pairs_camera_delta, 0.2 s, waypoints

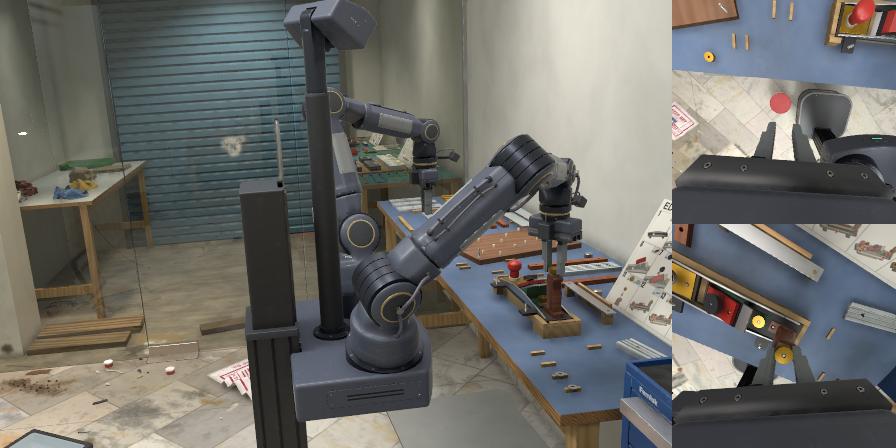R 508 102 1485, 6 97 24, 61 15 -78, 24. L 260 -42 1825, 7 97 23, 11 23 -97, 23. Base. Camera 1499, -6 -97 -24

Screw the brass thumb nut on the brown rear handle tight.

R: position x=+1 y=-1 z=+0 rotation rx=+3.5 ry=+50.4 rz=+12.2 grip=-4 | L: position x=+1 y=+0 z=+1 rotation rx=+0.4 ry=-0.6 rz=-0.3 | base forward=+0 left=+0 turn_left=+0.0
